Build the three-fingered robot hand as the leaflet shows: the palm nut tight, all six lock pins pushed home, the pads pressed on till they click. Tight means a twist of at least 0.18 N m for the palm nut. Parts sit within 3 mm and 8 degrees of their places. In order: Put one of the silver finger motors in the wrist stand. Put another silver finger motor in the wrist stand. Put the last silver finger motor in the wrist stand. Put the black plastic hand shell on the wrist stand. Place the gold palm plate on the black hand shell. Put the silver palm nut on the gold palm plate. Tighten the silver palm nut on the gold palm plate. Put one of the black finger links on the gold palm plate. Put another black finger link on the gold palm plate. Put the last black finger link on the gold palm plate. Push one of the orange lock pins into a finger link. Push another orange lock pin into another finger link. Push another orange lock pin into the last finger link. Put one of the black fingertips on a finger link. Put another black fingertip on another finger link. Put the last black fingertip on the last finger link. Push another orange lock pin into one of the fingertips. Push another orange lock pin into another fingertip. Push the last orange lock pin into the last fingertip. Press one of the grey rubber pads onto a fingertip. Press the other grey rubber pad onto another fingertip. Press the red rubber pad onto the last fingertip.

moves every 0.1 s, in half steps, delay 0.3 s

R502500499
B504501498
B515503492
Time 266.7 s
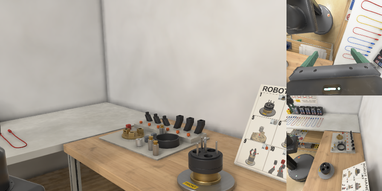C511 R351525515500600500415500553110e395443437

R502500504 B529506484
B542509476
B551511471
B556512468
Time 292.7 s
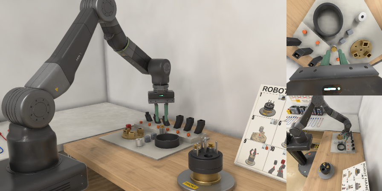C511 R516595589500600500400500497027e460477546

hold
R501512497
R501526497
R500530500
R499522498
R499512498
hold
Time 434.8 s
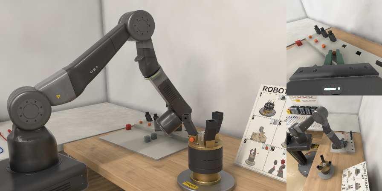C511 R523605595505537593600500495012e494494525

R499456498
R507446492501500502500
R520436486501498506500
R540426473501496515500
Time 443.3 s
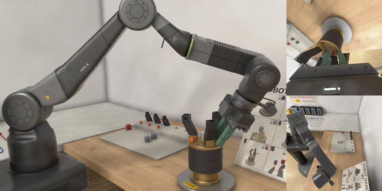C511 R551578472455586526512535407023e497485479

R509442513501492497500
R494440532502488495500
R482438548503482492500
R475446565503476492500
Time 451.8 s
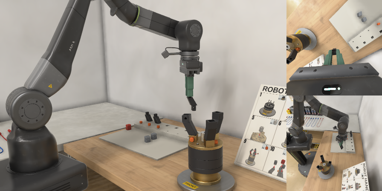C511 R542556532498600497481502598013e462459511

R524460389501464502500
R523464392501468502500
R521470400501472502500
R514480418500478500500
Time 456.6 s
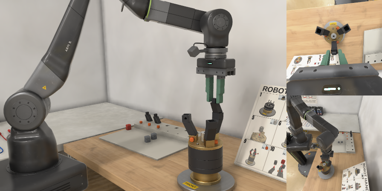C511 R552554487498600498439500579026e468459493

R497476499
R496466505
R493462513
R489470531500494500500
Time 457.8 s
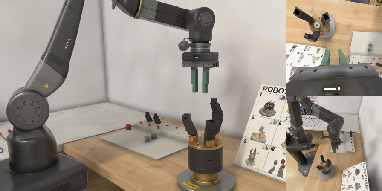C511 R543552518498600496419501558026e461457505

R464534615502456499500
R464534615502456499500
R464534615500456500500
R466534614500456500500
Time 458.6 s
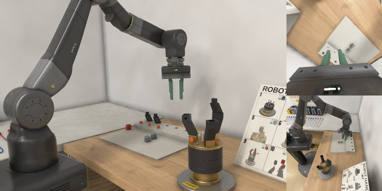C511 R529568569500600497400500497026e459465529

R466534614503458501500
R466536614501460502500
R465536612500462500500
R467534611502464499500
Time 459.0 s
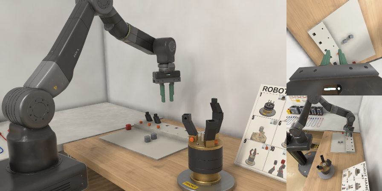C511 R521576594501600497407500464026e458473543

R467534607502468499500
R471538593502474499500
R478538572503480501500
R487532545503488501500
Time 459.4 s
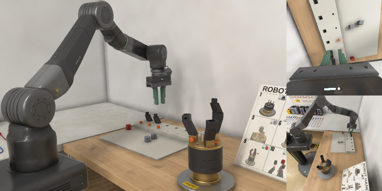C511 R515583616501600497418500443026e457482555

R493526522
R498516505
R500506500
hold
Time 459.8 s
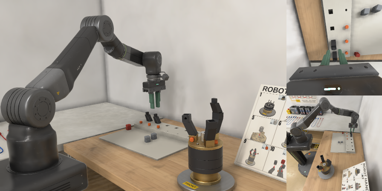C511 R511591630502600498426500433026e455495566

hold
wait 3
R502498495
hold
hold
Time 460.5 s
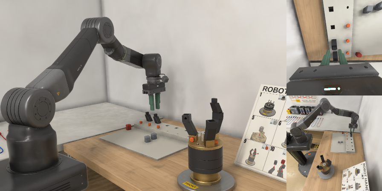C511 R511592631502600498426500433026e456496566

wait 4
R500506496499500498500
R500516496
R498526496
R499530498
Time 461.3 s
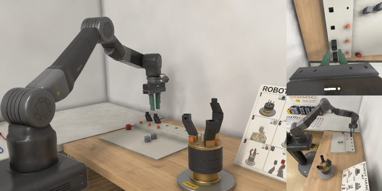C511 R511592630502600498426500433026e456495566

R499526498
R501516497
R501506497
hold
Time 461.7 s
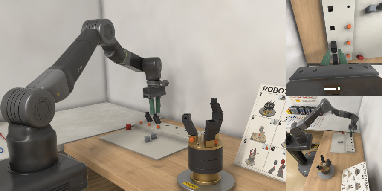C511 R511598630502600498426500433026e456498567

R499498498
hold
R499498498498500501474
hold
hold
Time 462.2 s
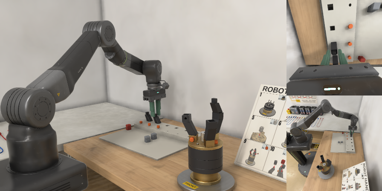C511 R511600630502600498426500433026e457499568

hold
hold
hold
R499496498
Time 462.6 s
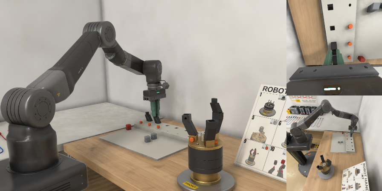C511 R511600630502600497426499433013e457499568

R499488498
R499476498
R497464499
R498456496
R501452484502504499500
R503450467502510499500
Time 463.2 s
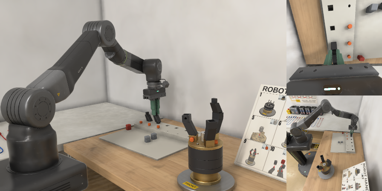C511 R511598630502600497426500433013e456498568

R508450437500524500500
R514452412500540500500
R516456395502550499500
R516458386502554499500
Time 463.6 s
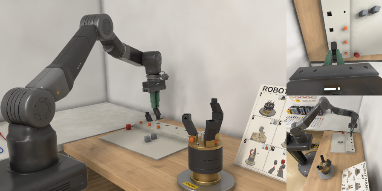C511 R511587625502600498422500437013e455488561

R517460384502558499500
R517462384499562498500
R517464384499566498500
R518462385502568499500
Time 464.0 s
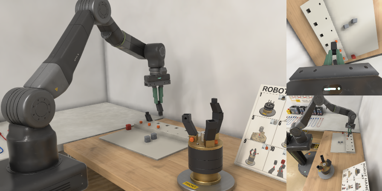C511 R515579606502600498406502466013e455476549

R517462384502568499500
R516462386502568499500
R517464388502570499500
R517464388499570498500
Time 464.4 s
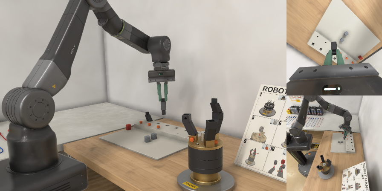C511 R519570577502600499402503521013e453462529

R516462386499570498500
R514462387502570499500
R516462386502568499500
R518462385501568497500
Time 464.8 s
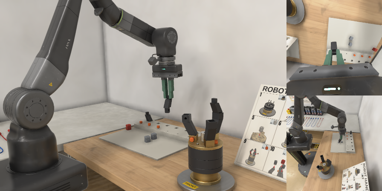C511 R523562553503600499427503568013e450455515

R515464384501566497500
R515462384501564497500
R518462385502562499500
R516464386500558500500
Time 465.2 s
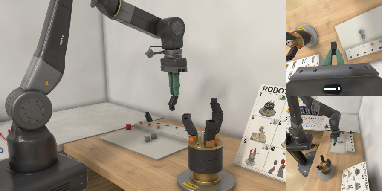C511 R527554528503600499471502596013e447451503

R516466391499552498500
R513472399499546498500
R511484416499534498500
R508494437500520500500
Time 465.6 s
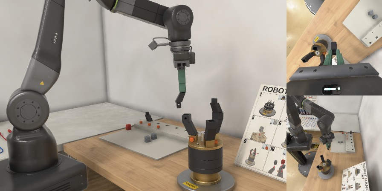C511 R531547506503600499511500599013e445449496

R506504463500510500500
R502510481
R499508494
R497502499
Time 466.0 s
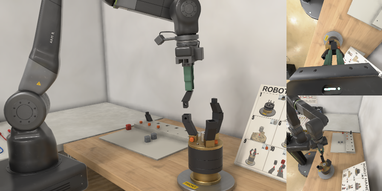C511 R534544486504600499538500593013e447449490

hold
hold
hold
R496498502
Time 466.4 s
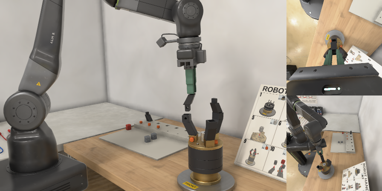C511 R534545484504600498538500592013e447449490

R496498505
hold
R496500502
hold
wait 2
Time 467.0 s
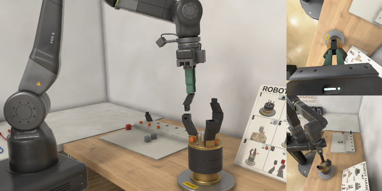C511 R534545485504600498538500592013e447449490

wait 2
R495504503
R493512504
R495514503
R496514500
R497512499
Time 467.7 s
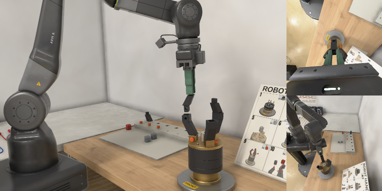C511 R534546485504600498538500592013e447449490

R498508501
R498504501
hold
hold
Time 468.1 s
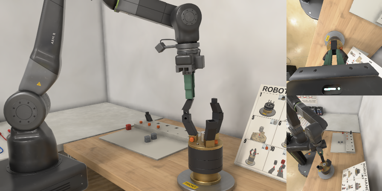C511 R534550485504600498538500592013e448450490

hold
R498506501
R498516501
R498518501
R497514499
hold
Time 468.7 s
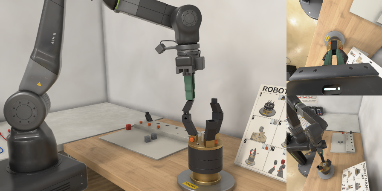C511 R534551485504600498538500592013e449450491

hold
R498502501
hold
R498502501500500500513
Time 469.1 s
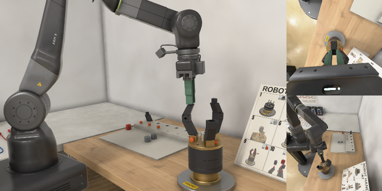C511 R534553485504600499538500592013e450450491

hold
hold
hold
hold
hold
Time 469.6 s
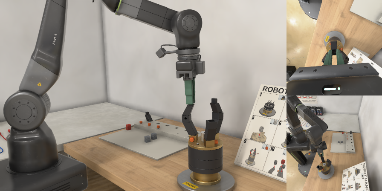C511 R534553485504600499538500592013e450450491

R496496500
R496484500
R496472502
R497464508
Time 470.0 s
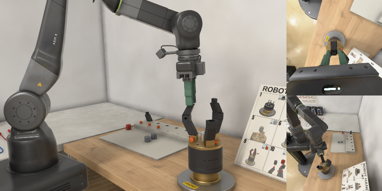C511 R534554485504600499538500592026e450450491

R494464519
R490476541
R483494567500504500500
R478512594500506500500
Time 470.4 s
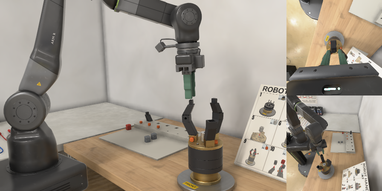C511 R533547487504600499538500592026e447449491

R476522611502508499500
R474528617503508501500
R472532617503508501500
R472534617503510501500
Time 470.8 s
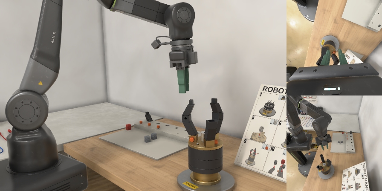C511 R530548503504600498541500591026e445449494

R472532617503510501500
R474532617501510502500
R475532618501512502500
R475532618502512499500
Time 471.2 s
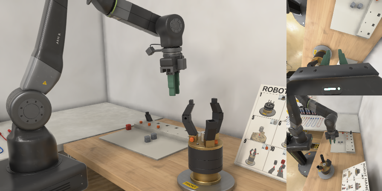C511 R524556531503600499548499588026e446451506

R474532617502510499500
R474532617503510501500
R474532617503512501500
R474532617503512501500
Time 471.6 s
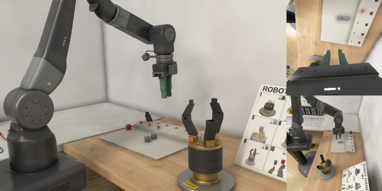C511 R518563557503600498555500583026e449455519

R474532617503512501500
R474532617500510500500
R474532617500510500500
R476534616502510499500
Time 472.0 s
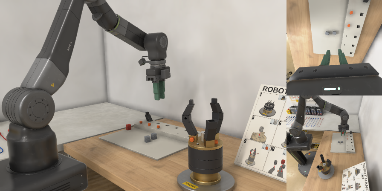C511 R513570583502600499563500578026e451463534

R475534614502510499500
R475532614503510501500
R475532614501510502500
R478534610500508500500
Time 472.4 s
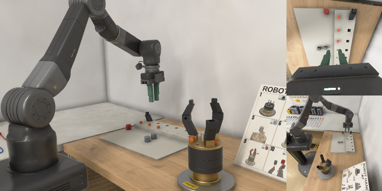C511 R508578609502600498568500573026e451474550

R479534603502506499500
R483534581502506499500
R488532556
R493528530
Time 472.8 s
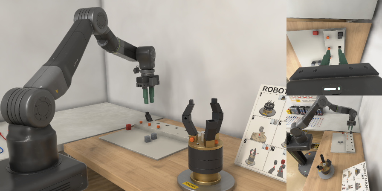C511 R503584630502600497573501569026e450487562

R496522513
R499512503
hold
hold
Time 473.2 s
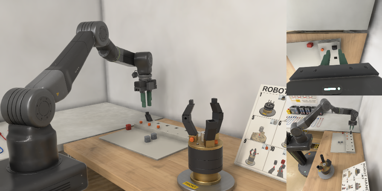C511 R500592642502600498574500567026e450500572

hold
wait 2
R502496495
R504496494
hold
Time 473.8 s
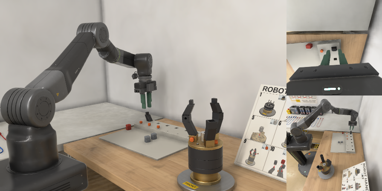C511 R500593642502600498574500567026e450500572

hold
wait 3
R498506496
R498516496
R499528498
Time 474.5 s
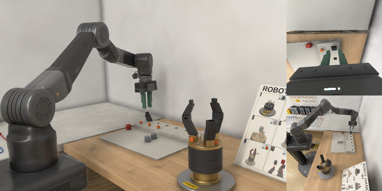C511 R501592641502600498574500567026e450500572

R499532498
R498526496
R498516496
R501506497
